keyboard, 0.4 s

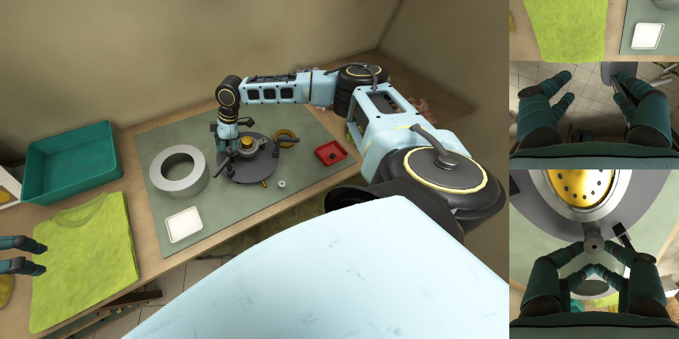R -107 532 402, -20 97 -14, 35 -7 -93, 22, tips 18 -19 130, 19 19 131, -19 6 126, -19 -5 127. L -407 351 11, 2 100 1, 89 -3 46, 62, tips 19 39 131, 19 -39 131, -19 -39 131, -19 39 131. Base. Head -34 59. Camera 664, 0 86 51, 100 0 0

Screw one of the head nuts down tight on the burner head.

R> d4 f2 w14 i1 e50 l3 x15 thumb 1 -4 3 index 0 6 4 middle 0 5 3 ring 0 -6 4
